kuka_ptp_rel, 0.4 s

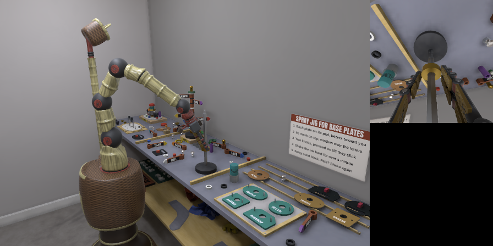R joints 27 -8 31 105 22 31 -42, 552 -203 157, 44 -1 -90, 2 100 0, 48. Torso joints 85. Base. Camera 23 -1661 761, 26 92 -28, 96 -29 -5

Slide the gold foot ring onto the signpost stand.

PTP_REL {A1 0.05, A2 2.27, A3 6.66, A4 -0.31, A5 8.11, A6 -7.72, A7 -9.01}
GRIP(36.6)
